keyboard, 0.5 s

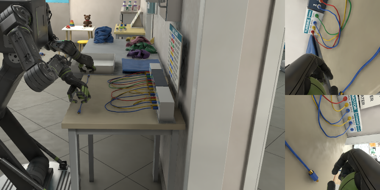R -276 548 1351, 5 83 -56, 100 0 9, 6, tips 17 32 106, 18 62 108, 7 43 74, -10 40 66, -21 39 59. L -320 547 1876, -2 84 54, -100 0 -5, 6, tips 18 -32 107, 18 -62 108, 6 -43 74, -10 -40 66, -22 -39 59. Base. Camera 597, 1 34 94, 100 -3 0

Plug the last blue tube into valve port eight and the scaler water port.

R> w1 x1 L> a2 f2 w63 x1
